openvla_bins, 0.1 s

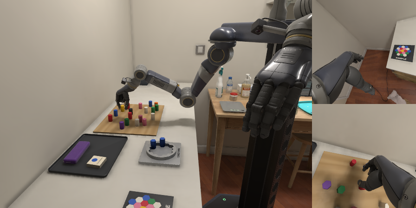R -192 15 1200, -4 96 27, -84 -17 51, 19, tips 15 23 125, 15 71 126, 6 43 74, -10 40 66, -21 39 60. L 214 28 408, 1 94 35, 79 -22 58, 96, tips 15 12 123, 21 -106 124, 4 -106 125, -13 -107 122, -28 -104 102. Base. Camera 522, -1 -94 -34

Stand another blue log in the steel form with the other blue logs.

118 123 141 133 129 126 51 128 128 128 128 128 128 128 128 128 128 128 128 128 128 128 128 128 128 128 128 128 255 128 128 128 128 128 128 128 128 128 128 128 128 128 128 128 128 128 128
